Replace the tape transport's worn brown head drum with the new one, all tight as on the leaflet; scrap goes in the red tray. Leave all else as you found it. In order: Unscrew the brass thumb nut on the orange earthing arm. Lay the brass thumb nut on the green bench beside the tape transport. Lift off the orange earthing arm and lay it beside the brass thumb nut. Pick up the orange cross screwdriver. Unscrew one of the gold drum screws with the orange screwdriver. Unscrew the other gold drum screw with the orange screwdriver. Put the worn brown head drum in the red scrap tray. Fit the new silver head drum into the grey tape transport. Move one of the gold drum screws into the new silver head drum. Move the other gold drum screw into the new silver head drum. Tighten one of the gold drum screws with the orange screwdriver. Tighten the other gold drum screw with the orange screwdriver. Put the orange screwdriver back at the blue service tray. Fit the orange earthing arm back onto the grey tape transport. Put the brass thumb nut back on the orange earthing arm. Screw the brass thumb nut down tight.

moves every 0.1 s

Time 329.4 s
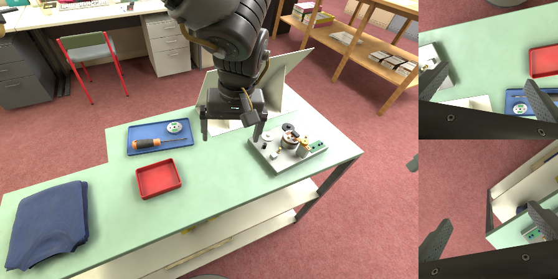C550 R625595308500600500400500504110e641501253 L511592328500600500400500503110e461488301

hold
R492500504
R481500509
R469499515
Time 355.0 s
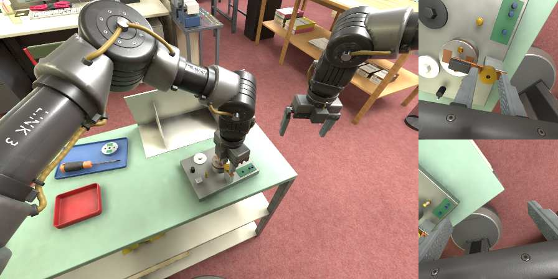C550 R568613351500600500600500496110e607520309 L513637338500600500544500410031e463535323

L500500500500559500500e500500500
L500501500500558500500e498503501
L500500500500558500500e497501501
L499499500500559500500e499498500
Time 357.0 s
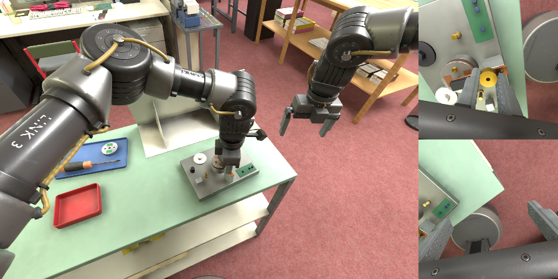C550 R568613351500600500600500496110e606520309 L513639338500600500507500400024e460543325

L499501500500441500500
L499501500500441500500e498507501
L499501500500440500500e500499500
L499501500500439500500e500500500
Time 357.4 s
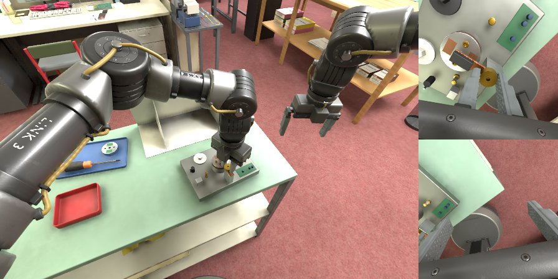C550 R568613351500600500600500496110e606520309 L513639338500600500582500443024e458546326

L499500500500440500500e500500500
L500501500500441500500e501499500
L500501500500441500500e499502501
L500501500500441500500e499501501
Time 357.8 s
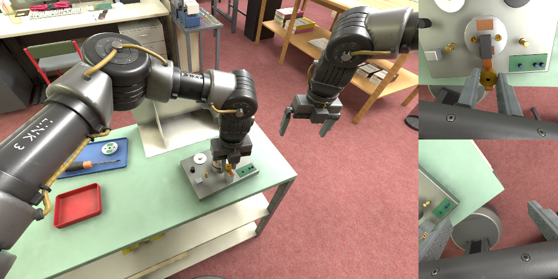C550 R568613351500600500600500496110e607520309 L513639338500600500596500529024e459546326

L500500500500441500500e499498501
L500501500500441500500e499501501
L500501500500441500500e499500501
L500501500500441500500e499499501
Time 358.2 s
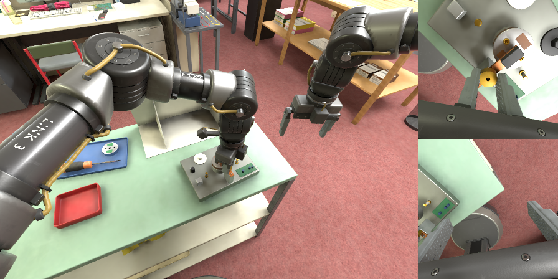C550 R568613351500600500600500496110e607520309 L513639338500600500537500593024e459546326

L500501500500441500500e500500500
L500501500500442500500e500499500
L500501500500441500500
L500501500500441500500e498502501
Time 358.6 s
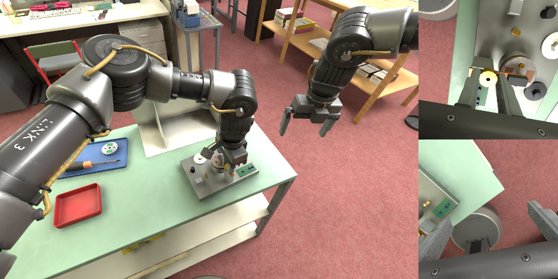C550 R568613351500600500600500496110e607520309 L513639338500600500451500587024e458547326

L500501500500445500500
L500501500500465500500
L500501500500488500500
hold
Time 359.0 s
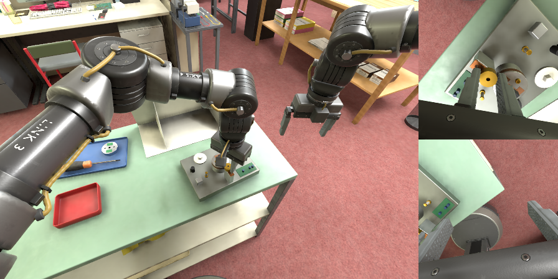C550 R568612351500600500600500496110e607520309 L513638338500600500419500559024e458548326

hold
L500501500500501500510
L500501500500501500507
hold
hold
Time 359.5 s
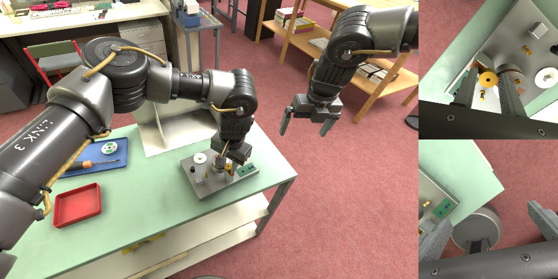C550 R568612351500600500600500496110e607520308 L513639338500600500419500559031e458548326

L500499500
L500496500
L500494500500504500500
L500495500500525500500e502487499
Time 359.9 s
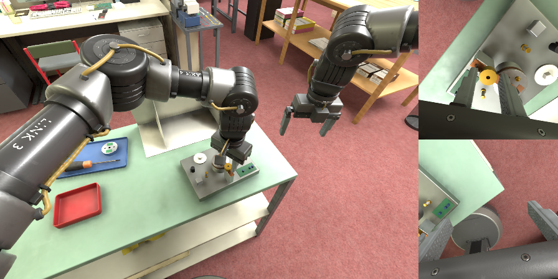C550 R568612351500600500600500496110e607520309 L513637338500600500424500565031e458547326

L500498500500547500500e504482498
L500500500500556500500
L500500499500559500500
L500500500500559500500
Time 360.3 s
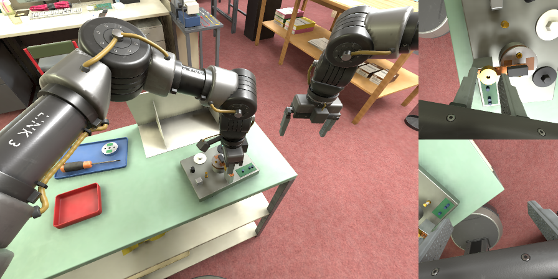C550 R568613351500600500600500496110e606520309 L513637338500600500500500600031e460540325

L499500500500559500500e506483496
L500499500500558500500
L500499500500559500500e502492498
L500500499500559499500e500500500
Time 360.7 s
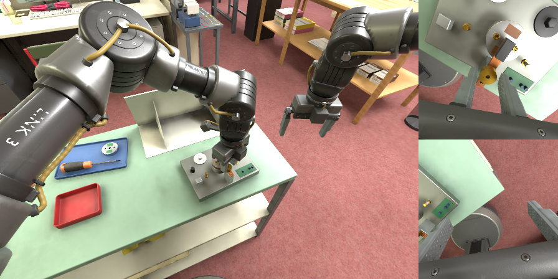C550 R568613351500600500600500496110e606520309 L513637338500600500578500563031e462535324

L499500500500560500500e499499500
L499500501500558500500e502498499
L500500500500558500500e500500500
L500500499500558500500e498502501
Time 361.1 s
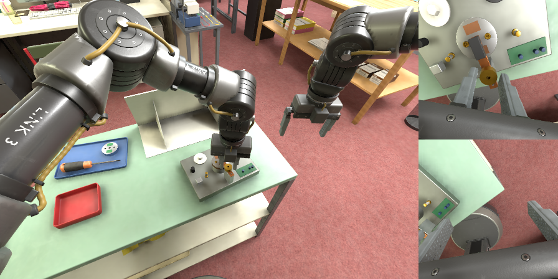C550 R568613351500600500600500496110e606520309 L513637338500600500598500479031e463535323

L500500499500559500500e498502501
L500500500500560500500e500500500
L500500500500559500500e500500500
L500499500500559500500e500500500
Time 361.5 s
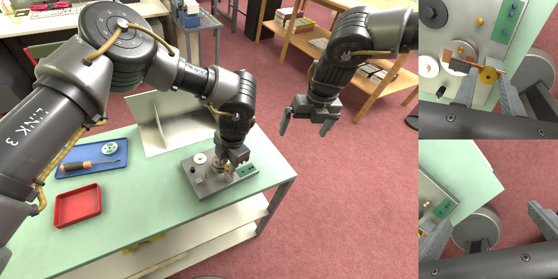C550 R568613351500600500600500496110e607520309 L513637338500600500544500410031e463535323

L500499500500559500500e500499500
L500500500500559500500e500500500
L500500500500559500500e500500500
L500500500500559500500e500500500
